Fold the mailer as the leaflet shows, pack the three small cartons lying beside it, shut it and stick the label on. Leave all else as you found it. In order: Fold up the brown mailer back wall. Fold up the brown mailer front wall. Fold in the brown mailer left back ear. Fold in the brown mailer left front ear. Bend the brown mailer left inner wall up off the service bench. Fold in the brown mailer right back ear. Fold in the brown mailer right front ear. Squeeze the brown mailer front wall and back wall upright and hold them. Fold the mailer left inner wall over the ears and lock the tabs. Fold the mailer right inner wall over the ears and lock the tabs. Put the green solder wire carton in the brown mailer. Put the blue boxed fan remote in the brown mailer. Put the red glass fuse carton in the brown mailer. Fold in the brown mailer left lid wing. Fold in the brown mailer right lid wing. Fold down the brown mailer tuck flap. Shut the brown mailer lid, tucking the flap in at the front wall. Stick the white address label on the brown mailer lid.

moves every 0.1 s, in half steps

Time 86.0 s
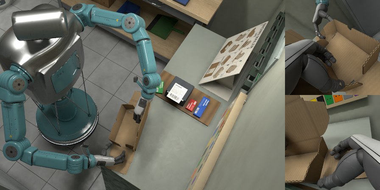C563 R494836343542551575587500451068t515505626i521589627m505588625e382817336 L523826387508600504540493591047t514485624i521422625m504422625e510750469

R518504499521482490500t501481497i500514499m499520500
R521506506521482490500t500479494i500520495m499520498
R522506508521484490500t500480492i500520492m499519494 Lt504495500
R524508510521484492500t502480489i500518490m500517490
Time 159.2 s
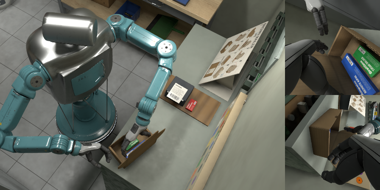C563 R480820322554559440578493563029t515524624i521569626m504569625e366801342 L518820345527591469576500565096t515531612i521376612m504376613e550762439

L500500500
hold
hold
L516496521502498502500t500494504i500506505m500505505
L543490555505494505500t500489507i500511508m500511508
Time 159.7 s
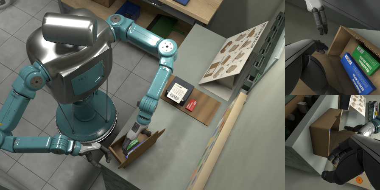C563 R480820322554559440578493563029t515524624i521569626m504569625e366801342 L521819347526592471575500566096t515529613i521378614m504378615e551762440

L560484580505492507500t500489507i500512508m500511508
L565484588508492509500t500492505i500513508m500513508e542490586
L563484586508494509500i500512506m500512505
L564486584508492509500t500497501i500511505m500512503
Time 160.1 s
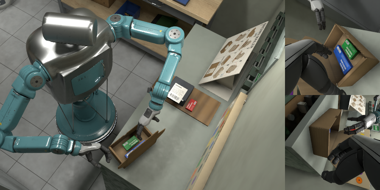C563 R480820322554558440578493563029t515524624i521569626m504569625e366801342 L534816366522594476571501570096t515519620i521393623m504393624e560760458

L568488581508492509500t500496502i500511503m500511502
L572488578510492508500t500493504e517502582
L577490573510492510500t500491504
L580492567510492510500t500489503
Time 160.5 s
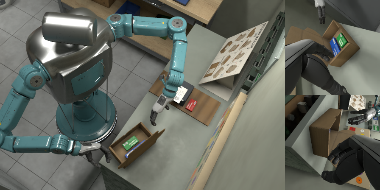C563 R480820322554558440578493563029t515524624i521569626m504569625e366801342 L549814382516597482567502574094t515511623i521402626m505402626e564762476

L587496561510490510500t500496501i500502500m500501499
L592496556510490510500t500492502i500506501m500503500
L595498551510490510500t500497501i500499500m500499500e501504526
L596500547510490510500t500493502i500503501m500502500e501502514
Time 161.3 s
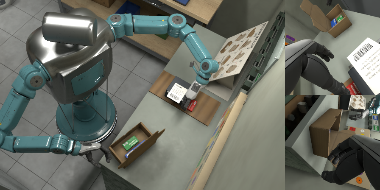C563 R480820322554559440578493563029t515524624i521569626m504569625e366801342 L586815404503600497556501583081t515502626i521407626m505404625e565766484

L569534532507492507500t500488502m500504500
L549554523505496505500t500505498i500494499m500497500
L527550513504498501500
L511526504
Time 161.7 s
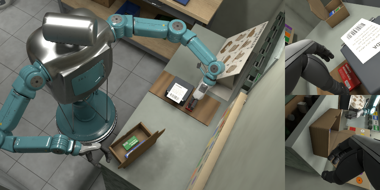C563 R480820322554559440578493563029t515524624i521569626m504569625e366801342 L595823408500600500553500585083t515501625i521404626m505403625e565770479

L502506500t500505499
hold
hold
L496528503500498500500
L491554504500496500500
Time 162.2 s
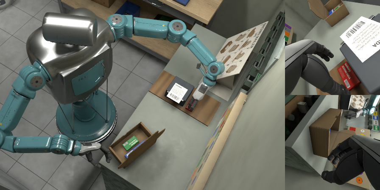C563 R480820322554558440578493563029t515524624i521569626m504569625e366801342 L595825408500600500553500585087t515504625i521402625m505402625e565771480

L491562504500496500500
L494550503e499516506
L496530501e498506502
hold
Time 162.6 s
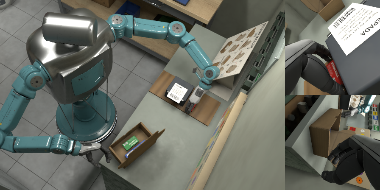C563 R480820322554559440578493563029t515524624i521569626m504569625e366801342 L594836409500600500551500586087t515504625i521402625m505402625e565775481

L500502500
hold
hold
Lt500495500i500506500m500505500
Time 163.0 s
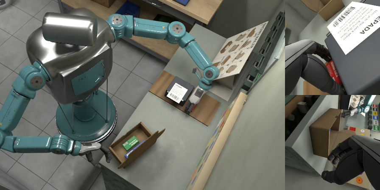C563 R480820322554559440578493563029t515524624i521569626m504569625e366801342 L594836409500600500551500586087t515504625i521403625m505402625e565775481

Lt500490500i500512500m500511500
Lt500489500i500512500m500512500
Lt500490500i500511500m500512500
Lt500496500i500501500m499505500
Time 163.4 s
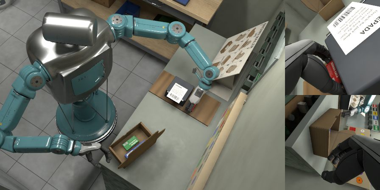C563 R480820322554559440578493563029t515524624i521569626m504569625e366801342 L594836409500600500551500586066t515496625i521414625m505414626e565775481

Lt500499500i500501500m499500500
Lt500494500i500503500m500500499
Lt500492500i500505500
Li500506500m500503499
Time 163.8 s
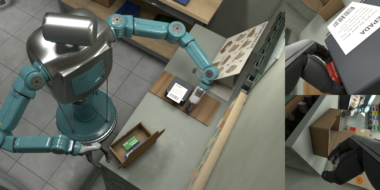C563 R480820322554559440578493563029t515524624i521569626m504569625e366801342 L594836409500600500551500586066t515495625i521414625m504413625e565775481

hold
Lt500493500i500506500m500504500
hold
hold
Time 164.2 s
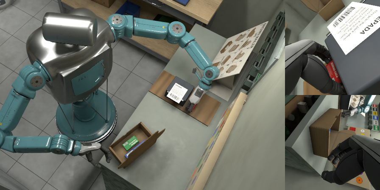C563 R480820322554559440578493563029t515524624i521569626m504569625e366801342 L594836409500600500551500586066t515495625i521415625m504414625e565775481

hold
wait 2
L500466500
L498432500
L496414499
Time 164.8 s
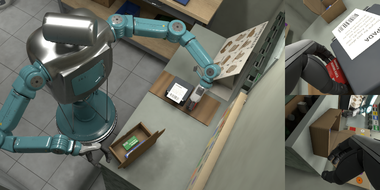C563 R480820322554559440578493563029t515524624i521569626m504569625e366801342 L594829409500600500551500586066t515495625i521415625m504414625e565773482

L487416494
L471428487500504500500e499466506
L451446479500508500500e499468504
L429470468500510502500
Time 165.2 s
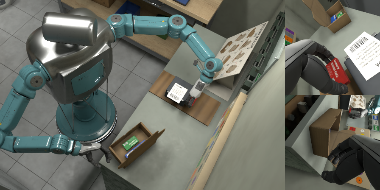C563 R480820322554558439578493563029t515524624i521569626m504569625e366801342 L588815406501600500554499584066t515495625i521415625m504414625e565766484

L413488461500512502500
L405496459500514500500
L401498457498514500500
L401500457498514500500e500492476
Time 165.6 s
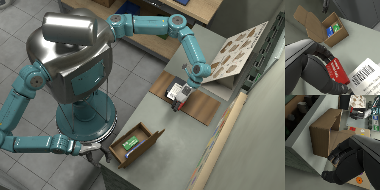C563 R480820322554559440578493563029t515524624i521569626m504569625e366801342 L569813398501600500561499579066t515495625i521415625m504414625e565765482

L401502457500514502500e498490468
L401500457500514502500e497490460
L402500453498514500500e495492452
L407504448498512500500e492492445
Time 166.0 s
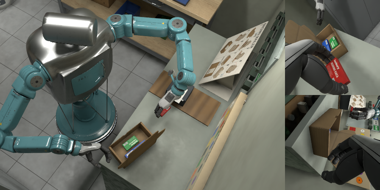C563 R480820322554558439578493563029t515524624i521569626m504569625e366801342 L548813389501600500569500572066t515495625i521415625m504414625e564762474

L412508443500510502500e488496435
L417510436500508502500e482498426
L422514429500506500500e477504419
L427516422498504500500e470504416
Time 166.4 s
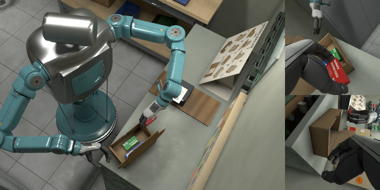C563 R480820322554558439578493562029t515524624i521569626m504569625e366801342 L530815375500600501573499568066t515495625i521415625m504414625e560762459

L428518422498504500500e464506415
L431520425e458506416
L436522430500502500500
L451530442498502500500
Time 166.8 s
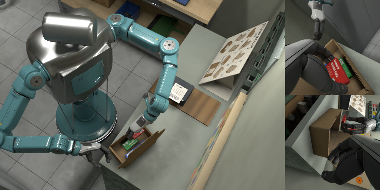C563 R480820322554558439578493562029t515524624i521569626m504569625e366801342 L516819359500600501575499566066t515495625i521415625m504414625e552763442

L464540458498502500500
L481550475
L492552489
L499550496
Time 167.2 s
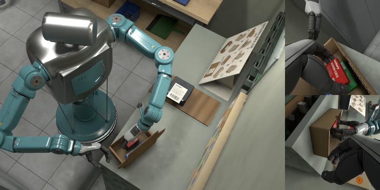C563 R480820322554559440578493563029t515524624i521569626m504569625e366801342 L511829353500600500576500566066t515495625i521415625m504414625e547770435

L502540500e497516494
L502524500e500506498
hold
hold
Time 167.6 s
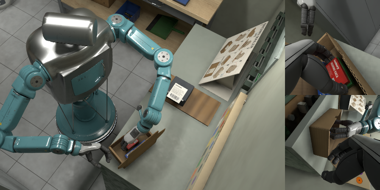C563 R480820322554559440578493563029t515524624i521569626m504569625e366801342 L511834353500600500575500566066t515495624i521415625m504414625e547772434

hold
Lt500496500i500503500m500501500
Lt499500500i500501500m500501500
Lt500501500i500499500m500499500
Lt500502500i500498500m500498500
Lt500502500i500497500m500497500
Lt500503500i500497500m500496500
Lt500505500i500493500m500491500
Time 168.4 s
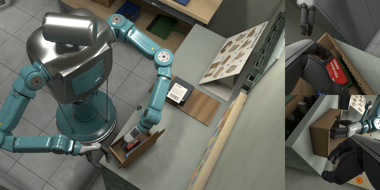C563 R480820322554559440578493563029t515524624i521569626m504569625e366801342 L511834353500600500575500566073t515499624i521411625m504411625e547772434

Lt500503500m500490500
Lt500501500m500495500
hold
Lm500502500
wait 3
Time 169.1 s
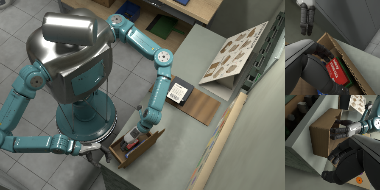C563 R480820322554559440578493563029t515524624i521569626m504569625e366801342 L511835353500600500575500566080t515501624i521406625m504405625e547772434

L498486500
L496458503
L495436505
L495430507
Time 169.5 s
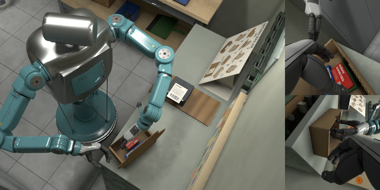C563 R480820322554558440578493563029t515524624i521569626m504569625e366801342 L510825354500600500575500566080t515501624i521406625m504406625e548768435

L497446505
L498472502
hold
hold
hold
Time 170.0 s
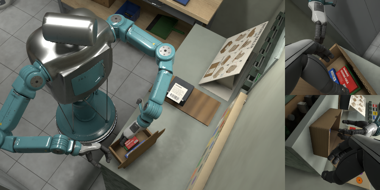C563 R480820322554559440578493563029t515524624i521569626m504569625e366801342 L510820354500600500575500566080t515501624i521406625m504406625e548765436

R529502523500498500500 L519480503491512496500t500494500i500505500m500505500
R557504546500496500500 L538462507482522491500t500490500e517486523
R571506552500494500500 L549452509478526490500t500495500i500505500m500505500
R565512541 L547454510478526490500t500495500i500505500m500505500
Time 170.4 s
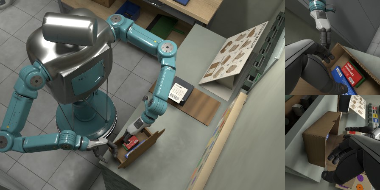C563 R490821330556558441576493565029t515524624i521569626m504569625e376809342 L517813355504599489583503556068t515494624i521411625m504410625e551763440

R548528516500498500500 L544454508478526490500t500497500i500505500m500505500
R535542493500498500500 L547454510477526488500i500502500m500501500
R525548479 L549454509477526488500t501486500i500508500m500504500
R520546478 L547454510480526490500t500498500i500502500m500501500
